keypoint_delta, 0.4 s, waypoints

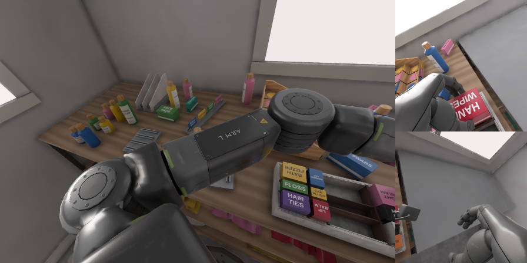R 568 214 -66, -1 100 1, 95 1 32, 56, tips 15 11 124, 24 82 125, 6 82 125, -10 40 66, -21 39 59. L 514 392 125, 23 97 -9, -38 0 -93, 50, tips 16 -13 125, 24 -77 125, 6 -78 126, -10 -43 56, -22 -41 51. Base. Head 52 40. Camera 497, -7 70 71, 99 10 0

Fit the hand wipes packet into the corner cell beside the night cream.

R500500500500500500500500500t500500500i500500500m500500500r500500500l500500499 L500510500505500513494500486t501487499i499507499m500506499r500500500l500500500 B500500500 E499500
